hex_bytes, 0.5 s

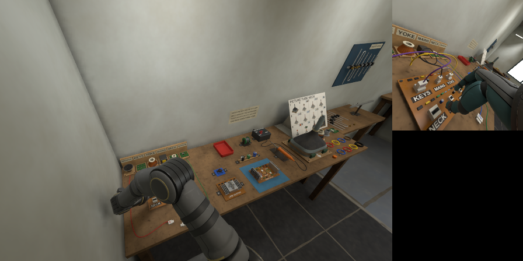R -199 696 436, 2 95 30, 71 -23 67, 17, tips 12 18 104, 13 60 106, 6 36 62. Base. Camera 1544, 0 59 81, 100 0 0

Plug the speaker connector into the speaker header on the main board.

5FB7207947106813BCC8D800800800800800800800800800800800800
